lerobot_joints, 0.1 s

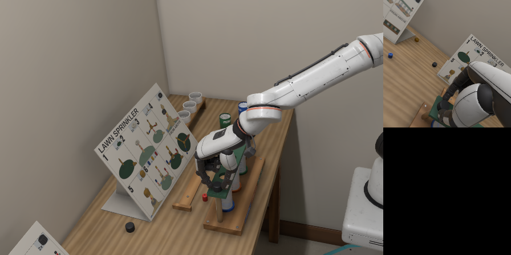R joints -36 -1 113 -41 46 37, 537 288 182, 0 0 -100, 99 10 0, 10, tips 19 44 177, 23 87 178, 10 63 99, -14 59 88, -31 57 79. Torso joints 431. Base. Camera 147 1163 1046, 38 -73 -57, -91 -40 -9
{"j1.pos": -36.4, "j2.pos": -1.4, "j3.pos": 112.7, "j4.pos": -41.2, "j5.pos": 45.7, "j6.pos": 36.6, "grip.pos": 7, "thumb_x.pos": 19.2, "thumb_y.pos": 44.1, "thumb_z.pos": 176.7, "index_x.pos": 23.4, "index_y.pos": 87.1, "index_z.pos": 178.3, "middle_x.pos": 9.5, "middle_y.pos": 63.1, "middle_z.pos": 98.9, "ring_x.pos": -14.1, "ring_y.pos": 59.0, "ring_z.pos": 87.7, "little_x.pos": -30.6, "little_y.pos": 56.9, "little_z.pos": 79.0, "t1.pos": 430.7, "forward.pos": 0.0, "left.pos": 0.0, "turn_left.pos": 0.0}

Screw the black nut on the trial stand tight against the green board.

{"j1.pos": -36.4, "j2.pos": -1.4, "j3.pos": 112.6, "j4.pos": -41.3, "j5.pos": 45.8, "j6.pos": 36.6, "grip.pos": 4, "thumb_x.pos": 21.2, "thumb_y.pos": 42.1, "thumb_z.pos": 175.7, "index_x.pos": 21.4, "index_y.pos": 89.1, "index_z.pos": 178.3, "middle_x.pos": 9.5, "middle_y.pos": 63.0, "middle_z.pos": 98.1, "ring_x.pos": -14.2, "ring_y.pos": 58.8, "ring_z.pos": 87.3, "little_x.pos": -30.1, "little_y.pos": 57.0, "little_z.pos": 79.0, "t1.pos": 430.7, "forward.pos": 0.1, "left.pos": 0.1, "turn_left.pos": 0.0}
